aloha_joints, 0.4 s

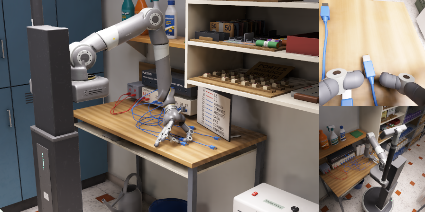R joints 14 61 -1 113 115 -53 84, 416 -301 811, -24 -68 -70, -97 19 14, 22, tips 0 -24 158, 30 122 159, 0 21 160, -30 125 157. Torso joints 851. Camera -931 -1673 1544, 63 72 -27, 75 -66 0
[0.240, 1.063, -0.024, 1.976, 2.002, -0.925, 1.472, 0.14, 0.000, -0.024, 0.158, 0.030, 0.122, 0.159, 0.000, 0.021, 0.160, -0.030, 0.125, 0.157, 0.851]

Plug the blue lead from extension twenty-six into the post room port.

[0.242, 1.063, -0.023, 1.976, 2.003, -0.924, 1.468, 0.06, 0.000, -0.018, 0.158, 0.030, 0.125, 0.157, 0.000, 0.014, 0.160, -0.030, 0.125, 0.157, 0.851]
